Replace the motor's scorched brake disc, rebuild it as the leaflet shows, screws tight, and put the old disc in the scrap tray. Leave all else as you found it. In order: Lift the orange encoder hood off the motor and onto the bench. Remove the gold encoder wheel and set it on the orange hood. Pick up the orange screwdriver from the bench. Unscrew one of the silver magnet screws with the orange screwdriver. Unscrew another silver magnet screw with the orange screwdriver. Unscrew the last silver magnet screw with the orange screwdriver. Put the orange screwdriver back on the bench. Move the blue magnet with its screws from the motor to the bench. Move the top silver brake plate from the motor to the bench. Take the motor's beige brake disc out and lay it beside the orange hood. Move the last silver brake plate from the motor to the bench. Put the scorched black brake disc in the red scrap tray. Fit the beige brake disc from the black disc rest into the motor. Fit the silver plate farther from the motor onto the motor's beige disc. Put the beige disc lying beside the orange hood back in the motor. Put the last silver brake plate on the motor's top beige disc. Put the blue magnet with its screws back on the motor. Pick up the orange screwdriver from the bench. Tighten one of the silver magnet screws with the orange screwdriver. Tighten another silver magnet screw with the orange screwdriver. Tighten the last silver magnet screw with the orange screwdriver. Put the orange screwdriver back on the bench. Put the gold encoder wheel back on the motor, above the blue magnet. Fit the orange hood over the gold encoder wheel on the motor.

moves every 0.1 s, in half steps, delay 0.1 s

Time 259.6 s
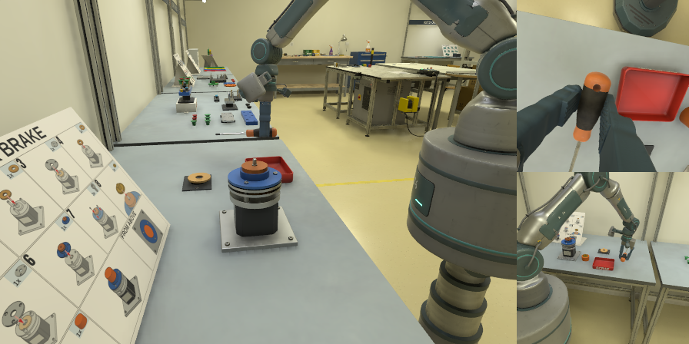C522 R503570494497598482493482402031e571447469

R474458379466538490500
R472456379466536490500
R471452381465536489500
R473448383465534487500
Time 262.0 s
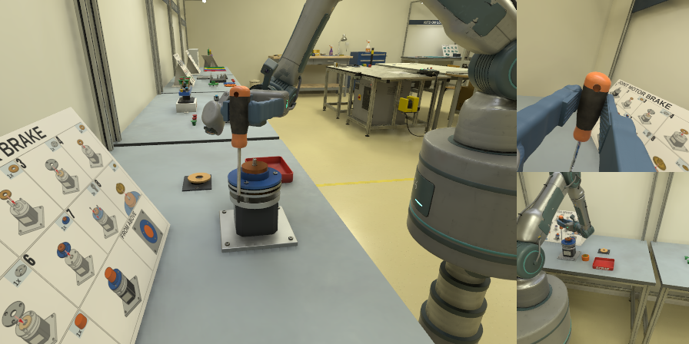C522 R488528380464495407407500536031e561448437

hold
R502498502502500500500
hold
hold
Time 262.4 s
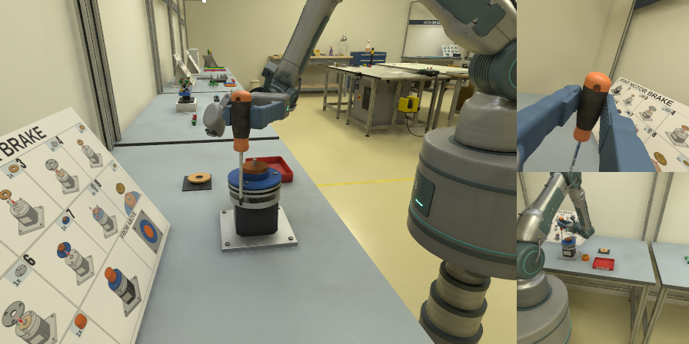C522 R489528380464497407407500536031e561448437

hold
R502498500
R502498502
R503498504
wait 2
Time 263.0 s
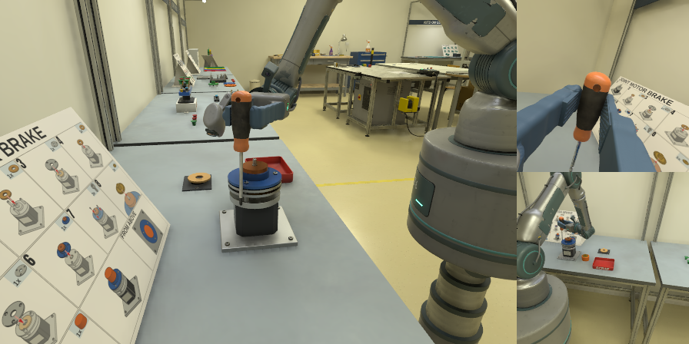C522 R489528381464497407407500536031e561449437

hold
R502498500513500493500
R504500501528500488500
R506498501542500486500
R505500503549500482500
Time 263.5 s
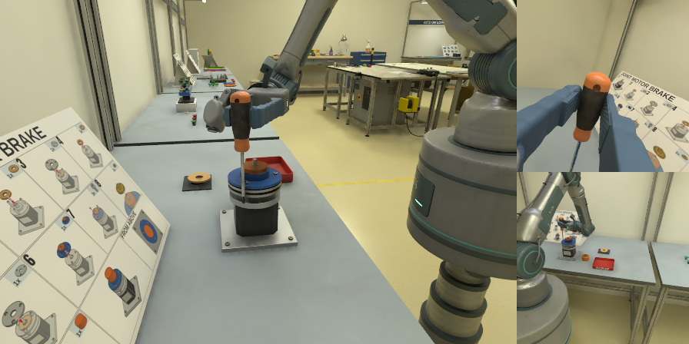C522 R489529381464511407407500536031e567441436

R503502506555500479500
R504502507557498479500
R504502507559498478500
R504500507557500479500
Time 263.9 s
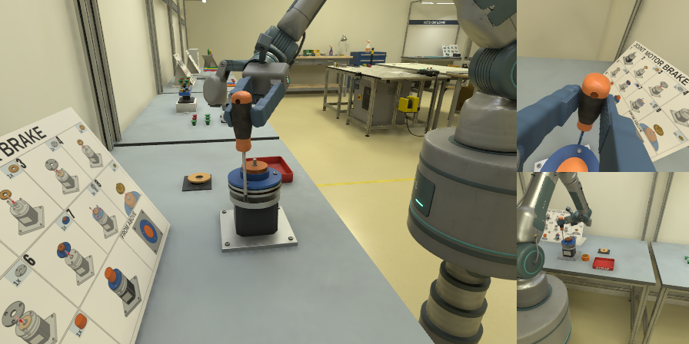C522 R489530381470550419406501535031e579431431

R505500507557500479500
R505498507557500481500
R503498506555500481500
R504498507555500479500
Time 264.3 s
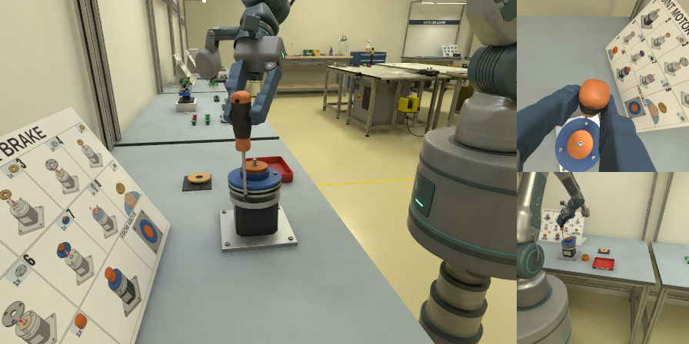C522 R489530381479581446407500536032e584428424

R504500509557500477500
R506500511557500479500
R506498509557500479500
R504492509555500481500
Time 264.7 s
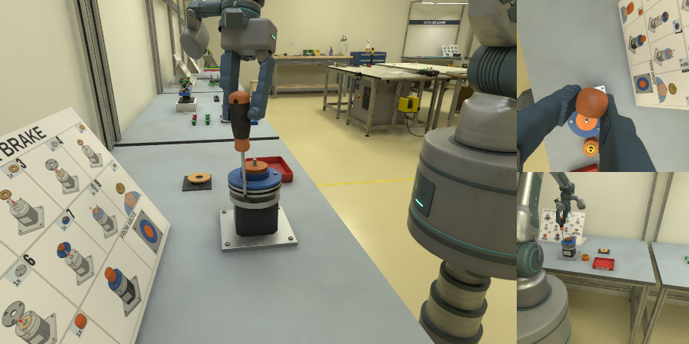C522 R489530382494598482407501536031e579432414

R503468506536508487500
R503440504515516495500
R509422513502530500500
R514418522496542503500
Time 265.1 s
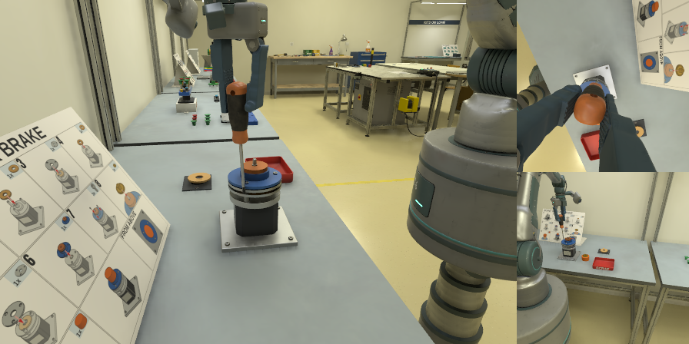C522 R489524383501600503410499544031e578434410

R526438538496550501500
R532474547498552500500
R529492541500544498500
R524496530500530498500
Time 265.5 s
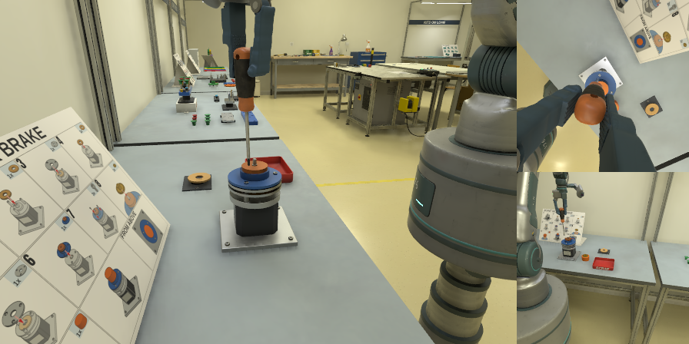C522 R494513391500600500433500574031e585428416

R515498515502514500500
hold
R504498501500500500500
R502498502
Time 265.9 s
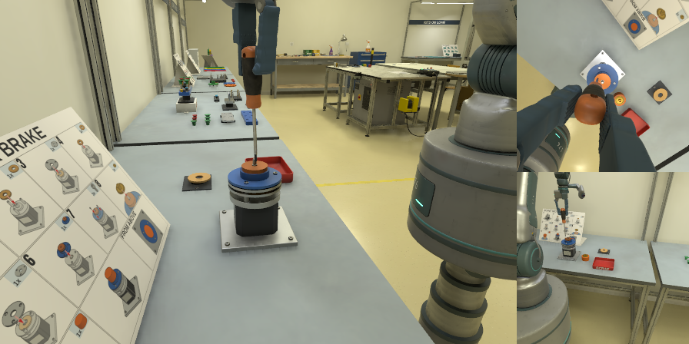C522 R496513393500600501441499580031e587427416

R500498500498500500500
R490502490498500502500
R482510479497500505500
R486528478
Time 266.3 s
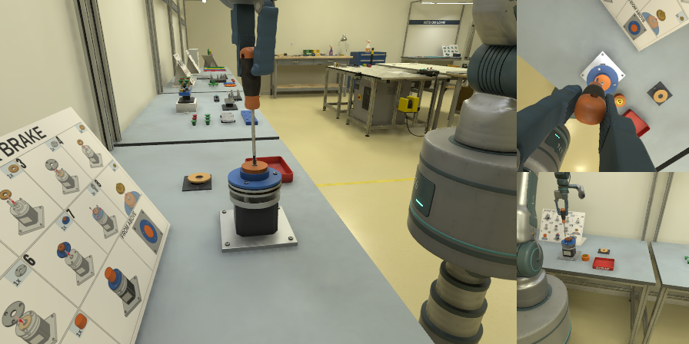C522 R495514392499600500441500581031e585428415

R494540489498500502500
R500534498
R502522502
R502510502
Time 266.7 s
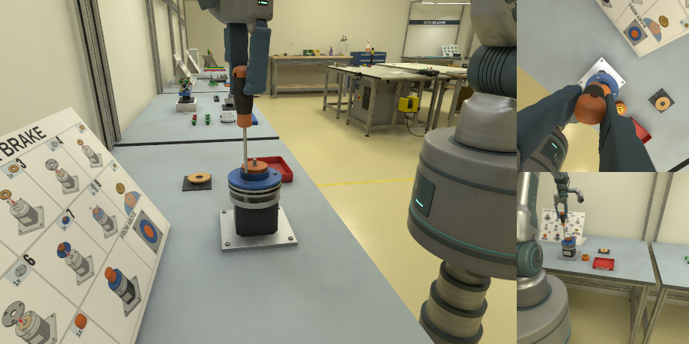C522 R493522389498600499441500581031e582430414

hold
hold
R497504496500452500500
R493502493498404500500
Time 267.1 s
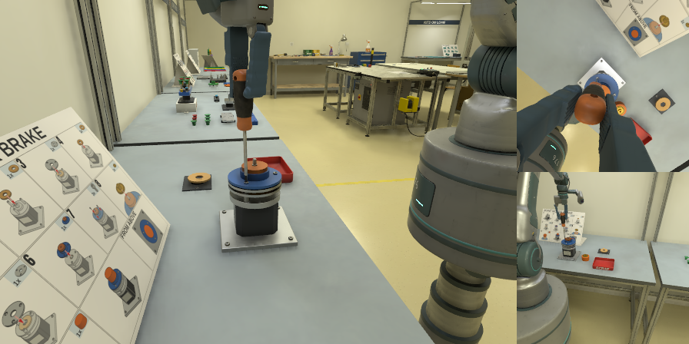C522 R492522389498600499437500578031e582430414

R492502489498386500500
R495502487498384500500
R499502486498382500500
R501502485498384500500
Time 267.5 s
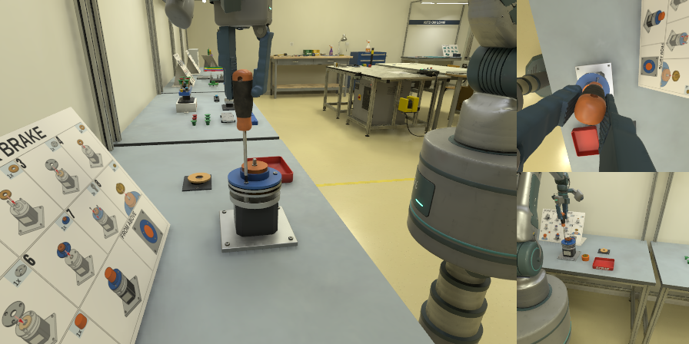C522 R490522386500600498400500504031e579433413

R506500487496384501500
R508500488496384501500
R512500487498384500500
R512500489498384500500
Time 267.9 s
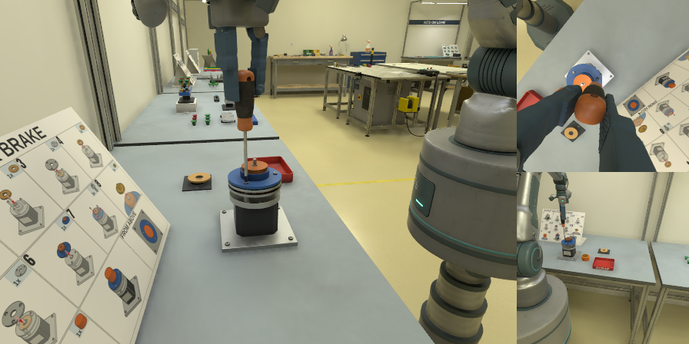C522 R491522383502600499434500425031e578434411

R515500493498384498500
R516500497498392498500
R512500500498434500500
R506500501498478500500
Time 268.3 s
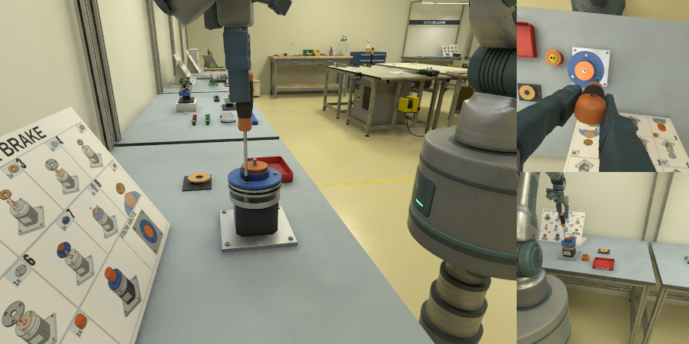C522 R494522381503600501509501400031e580433410

hold
hold
R507500503498468500500
R511502504498436500500
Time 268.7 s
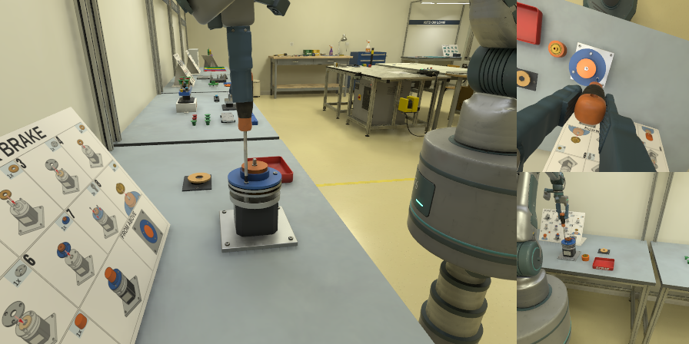C522 R494522381503600501515500401031e580433410

R513502506498416500500
R514502507498404500500
R512502510500400500500
R512502510500398500500
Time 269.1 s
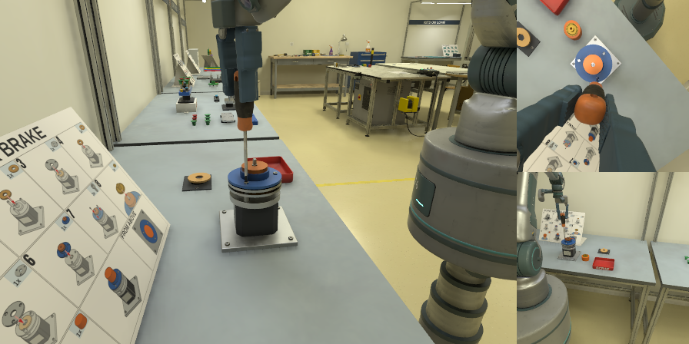C522 R496522382502600502573500432031e582431411

R511502512500398500500
R509502515500398500500
R505502515500398498500
R503502516500398500500
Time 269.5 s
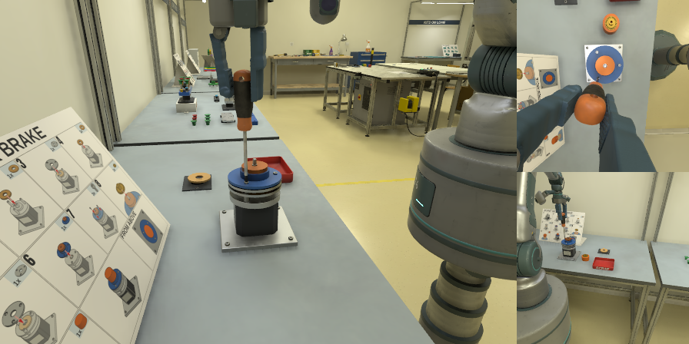C522 R498522384500600503600500502031e584429412

R501502516500398500500
R499502515500398500500
R494502513500400500500
R494502511500400502500
